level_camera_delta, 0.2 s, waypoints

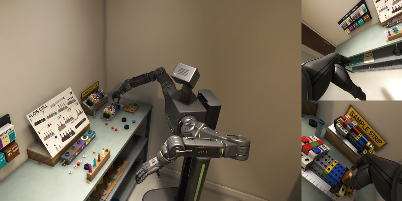R -208 1109 1895, -2 100 -1, -95 -2 32, 12, tips 13 22 104, 12 57 105, 5 37 53, -9 36 47, -18 35 43. L 60 842 798, 0 100 0, 98 0 21, 81, tips 13 10 103, 18 -89 104, 3 -90 105, -11 -90 102, -24 -88 86. Base. Camera 1193, 4 49 87, 100 -8 0

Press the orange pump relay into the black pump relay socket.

R500506500500500500488t505536482i507464481m500500500r500500500l501500500 L500499500 B500500500
